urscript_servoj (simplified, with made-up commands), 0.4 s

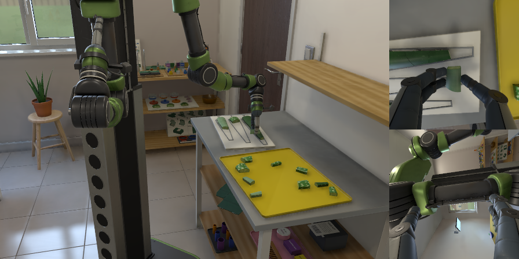R joints 54 -16 127 -2 111 1, 117 -263 1373, -57 81 14, -12 9 -99, 126, tips 0 -75 146, 12 74 147, -12 74 147. L joints 66 9 72 31 -105 51, 292 554 872, 2 4 -100, 43 -90 -2, 24, tips 0 20 145, 12 -21 146, -12 -21 146. Torso joints 812. Base. Camera 784 -940 1530, -45 80 -39, 87 49 0
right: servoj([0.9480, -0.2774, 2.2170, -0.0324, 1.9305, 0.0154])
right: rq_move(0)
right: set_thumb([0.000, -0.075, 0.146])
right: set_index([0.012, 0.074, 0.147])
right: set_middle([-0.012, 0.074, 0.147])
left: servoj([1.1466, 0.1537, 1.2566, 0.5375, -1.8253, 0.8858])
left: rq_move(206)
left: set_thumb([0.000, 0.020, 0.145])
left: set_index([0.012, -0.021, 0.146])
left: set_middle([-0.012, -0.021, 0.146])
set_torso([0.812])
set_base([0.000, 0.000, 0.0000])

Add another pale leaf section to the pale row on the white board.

left: servoj([1.2438, 0.1857, 1.2451, 0.0301, -1.9756, 0.0432])
left: rq_move(236)
left: set_thumb([0.000, 0.017, 0.144])
left: set_index([0.012, -0.019, 0.146])
left: set_middle([-0.012, -0.019, 0.146])
set_base([0.000, 0.000, -0.0003])
